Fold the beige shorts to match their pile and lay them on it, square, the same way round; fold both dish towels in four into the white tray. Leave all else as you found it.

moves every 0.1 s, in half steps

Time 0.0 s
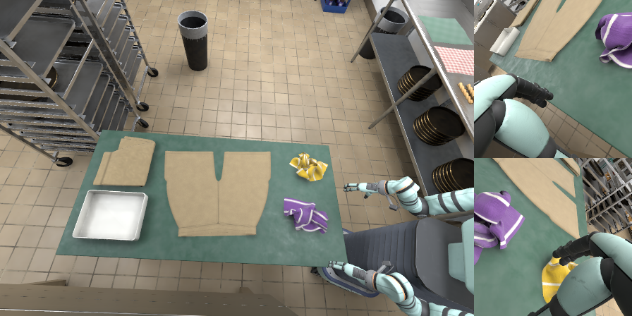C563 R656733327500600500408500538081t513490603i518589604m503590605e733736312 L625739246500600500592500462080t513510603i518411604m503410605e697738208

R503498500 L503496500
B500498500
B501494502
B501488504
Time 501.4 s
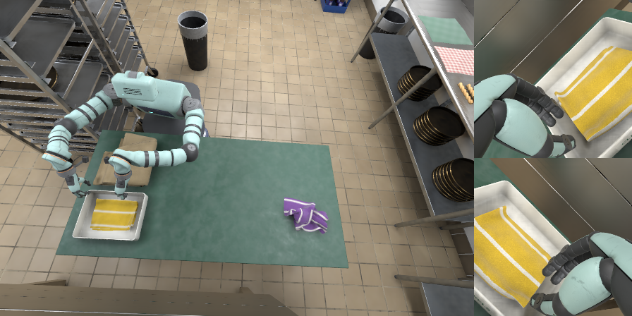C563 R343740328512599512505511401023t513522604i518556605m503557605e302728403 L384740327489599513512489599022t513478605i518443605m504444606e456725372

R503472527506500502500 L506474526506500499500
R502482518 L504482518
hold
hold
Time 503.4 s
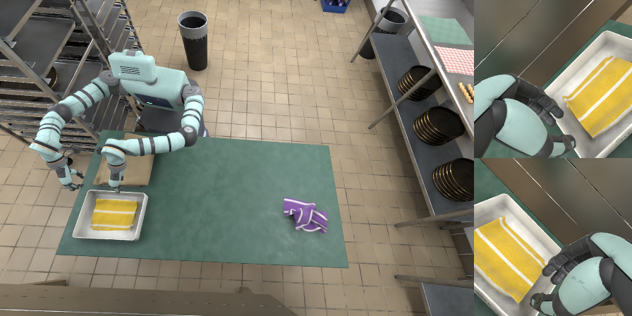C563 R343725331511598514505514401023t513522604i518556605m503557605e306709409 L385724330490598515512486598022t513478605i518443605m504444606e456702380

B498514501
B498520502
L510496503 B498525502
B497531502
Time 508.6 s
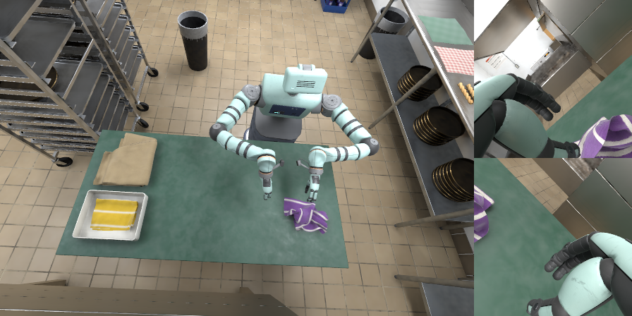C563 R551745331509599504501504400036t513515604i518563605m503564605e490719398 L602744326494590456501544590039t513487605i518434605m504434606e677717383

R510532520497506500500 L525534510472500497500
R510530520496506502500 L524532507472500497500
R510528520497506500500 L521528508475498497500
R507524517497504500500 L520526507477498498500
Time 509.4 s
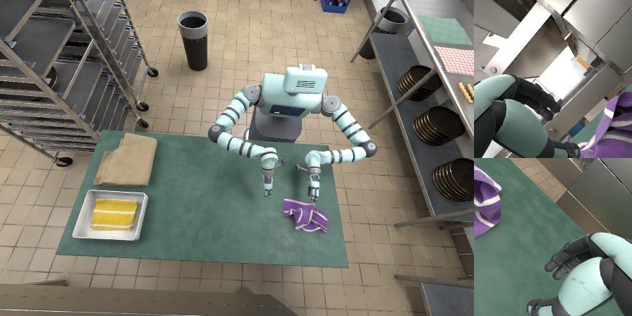C563 R554757337508600499493500400036t513515604i518563605m503564605e488724399 L610756327497571430502570571039t513487605i518434605m504434606e685730388

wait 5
R499498502
hold
R499496502
hold
hold
L498502499t500495500i500505500m500505500
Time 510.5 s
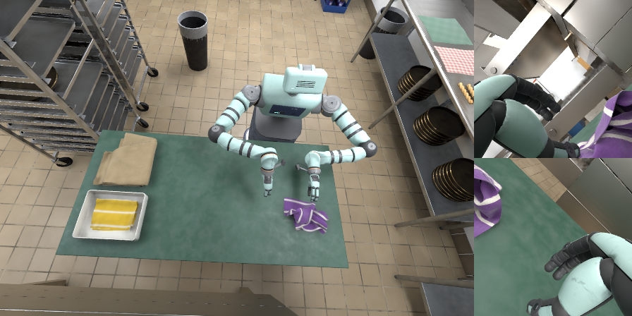C563 R554757337508600499493500400036t513515604i518563605m503564605e488724399 L610756327497571430502570571039t513487605i518434605m504434606e685730388

L498506496498500499500t500493499i500503499m500502499
L497510493t500496500i500502500m500502500
L495514489497500500500t500497500i500502500m500501500
L495514487t501492498i500506499m500504499
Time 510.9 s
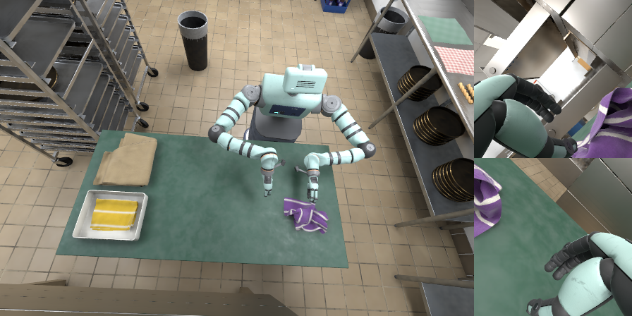C563 R554757337508600499493500400036t513515604i518563605m503564605e488724399 L610759325498570429502571570031t513482604i518437605m504437605e684732387

L494516484t500499500i500501500m500501500
L496518482t500502500i500501500m500501500
L494518481497500500500i500498501
L495516479
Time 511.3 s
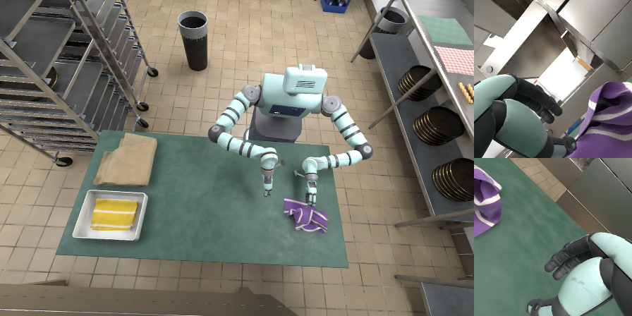C563 R554757337508600499493500400036t513515604i518563605m503564605e488724399 L609763321497570428502572570028t513480604i518440605m504439605e682734386

L496514478498500499500
L496512478e483502493
L496510478497500500500e483500493
L498508482
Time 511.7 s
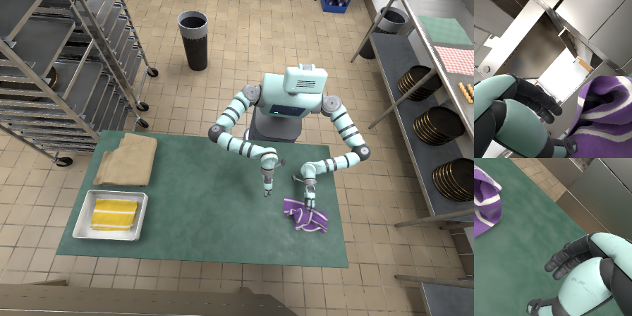C563 R554757337508600499493500400036t513515604i518563605m503564605e488724399 L608767316498569427503573569030t513482604i518439605m504439605e679735385

L499506484
L500504486
L500502490
hold
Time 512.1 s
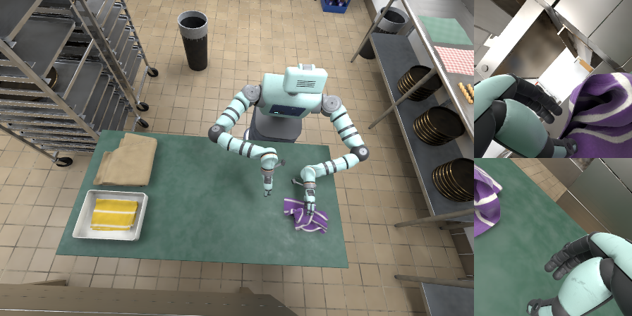C563 R554757337508600499493500400036t513515604i518563605m503564605e488724399 L608769312498568427502573568030t513482604i518439605m504439605e678736384

L500496500
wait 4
L500496503
hold
hold
L500496503t500495500i500506500m500505500
hold
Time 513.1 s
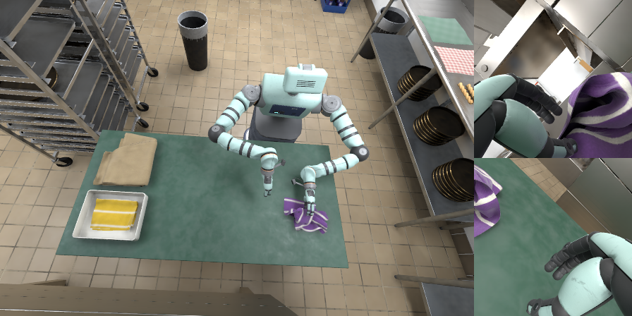C563 R554757337508600499493500400036t513515604i518563605m503564605e488724399 L608769311498568427502573568029t513481604i518440606m504440605e678736384

Lt500495500i500506500m500505500
Lt500496500i500506500m500505500
Lt500496500i500506500m500505500
Li500506500m500505500
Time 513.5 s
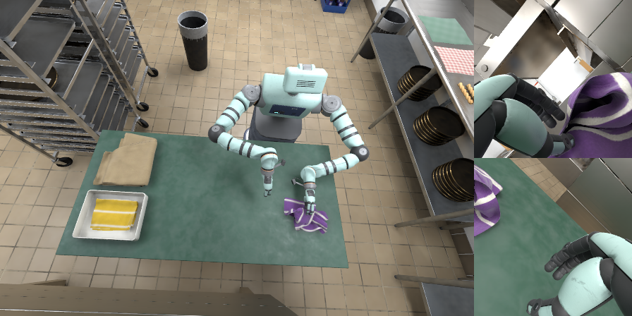C563 R554757337508600499493500400036t513515604i518563605m503564605e488724399 L608769311498568427502573568016t513476604i518448606m504447605e678736384

Lt500496500i500506500m500505500
Lt500496500i500506500m500505500
Lt500496500i500507500m500505500
Lt500496500i500507499m500505500
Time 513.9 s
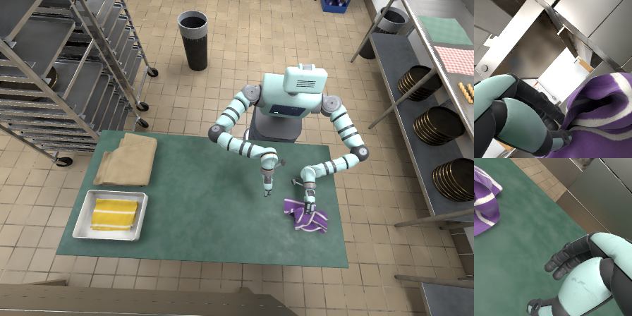C563 R554757337508600499493500400036t513515604i518563605m503564605e488724399 L608769311498568427502573568005t513472604i518454606m504452605e678736384

Lt500496500i500507498m500505500
Lt499495500i500506498m500505500
Lt500495500m500505500
Lt500493500m500506500
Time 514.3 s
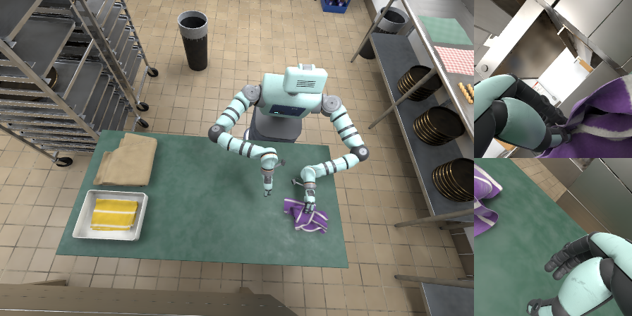C563 R554757337508600499493500400036t513515604i518563605m503564605e488724399 L608769311498568427502573568000t513470605i519459605m504458606e678736384

hold
Lt501489497i498505498m500504498
Lt502480493i498511495m501507496
Lt502475490i497515493m501509495
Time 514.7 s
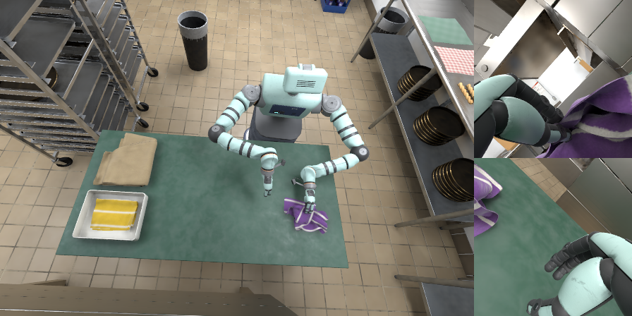C563 R554757337508600499493500400036t513515604i518563605m503564605e488724399 L608769311498568427502573568000t513468606i519458605m503459606e678736384

Lt502476490
Lt502476490
hold
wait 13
L502486501503502500500
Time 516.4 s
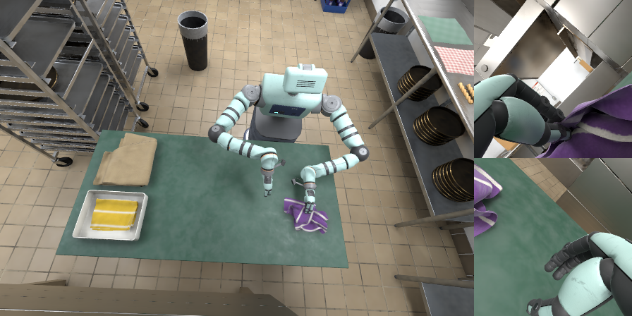C563 R554757337508600499493500400036t513515604i518563605m503564605e488724399 L608769311498568427502573568000t513468606i519459605m505459607e678736384

L503474500507506500500
L503468500510510500500
L504466498511510498500
L504468498513512499500e512456504
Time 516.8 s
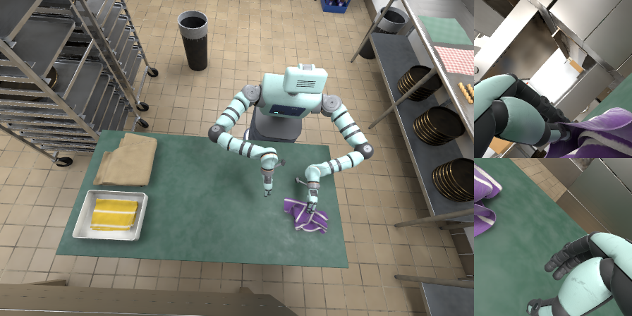C563 R554757337508600499493500400036t513515604i518563605m503564605e488724399 L608763311494573432507568573000t513468606i519459605m505459607e681730385

L505470496514516498500
L508472496512518496500t502476490
L508472496512516496500
L505476496512516496500
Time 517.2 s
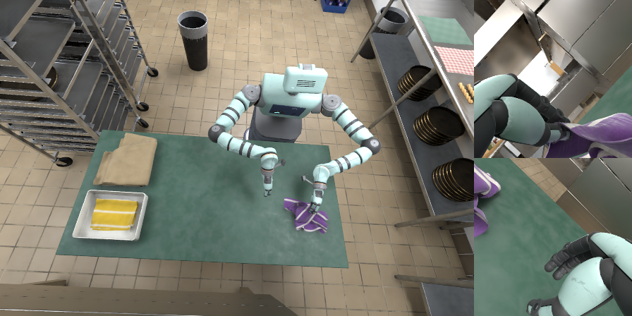C563 R554757337508600499493500400036t513515604i518563605m503564605e488724399 L609758310488580441518561578000t513468606i519459605m505459607e684720387

L505480496512516496500
L505482496511516498500
L505486496511514498500
L507490497508512499500
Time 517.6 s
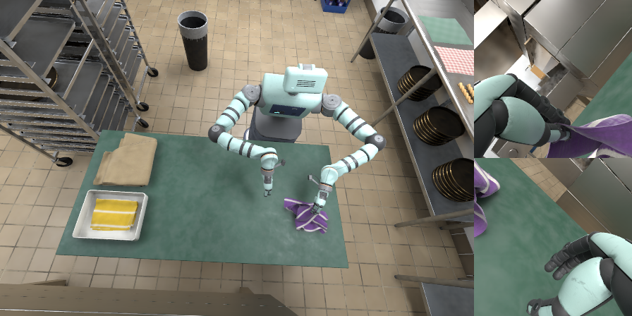C563 R554757337508600499493500400036t513515604i518563605m503564605e488724399 L610755309483585450528553580000t513467606i519459605m505459607e686714389

L503492500506510499500
hold
hold
hold
